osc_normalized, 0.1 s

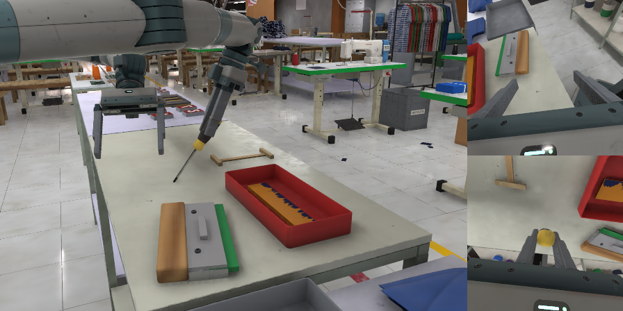R 650 4 129, -40 -1 -91, 3 -100 0, 32. L 449 -57 118, -15 -75 -64, -98 19 0, 128. Base. Camera 384 -969 389, 31 90 -31, 94 -33 -2

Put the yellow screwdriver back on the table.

[0.056, -0.001, -0.067, -0.002, -0.051, -0.002, 1.00, 0.000, 0.000, 0.000, 0.000, 0.000, 0.000, -1.00, 0.000, 0.000, 0.000]
